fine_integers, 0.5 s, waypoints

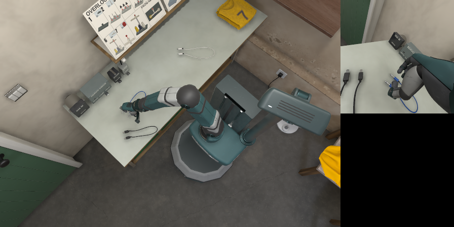R 317 -423 120, 10 3 -99, 35 -94 1, 15, tips 17 26 106, 17 68 107, 6 43 75. Base. Camera 444 110 1583, -20 -23 -95, -72 69 -2
31657,-42291,11959,-30729,-5625,-1682,1494,1692,2558,10634,1716,6789,10731,611,4315,7462,0,0,0

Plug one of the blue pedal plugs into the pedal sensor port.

25028,-47787,4232,-31099,-3135,-1591,1541,1680,2555,10635,1743,6846,10762,610,4317,7474,-1,0,-1
